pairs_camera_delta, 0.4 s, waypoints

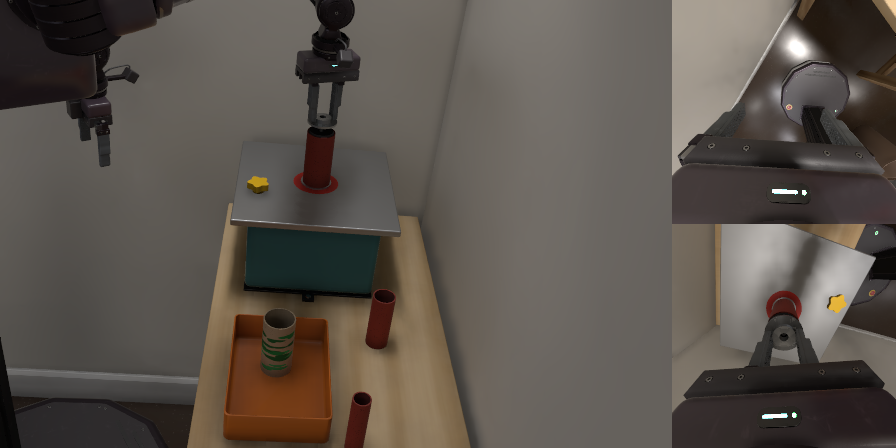R -25 -213 1407, -11 83 55, -92 13 -37, 32. L -499 -159 1509, -11 83 54, 55 51 -66, 110. Base. Camera 939, 11 -83 -55

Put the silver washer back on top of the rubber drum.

R: position x=-1 y=+8 z=+6 grip=-8 | L: position x=+0 y=+0 z=+0 rotation rx=+0.1 ry=+0.0 rz=+0.0 | base forward=+0 left=+0 turn_left=+0.0
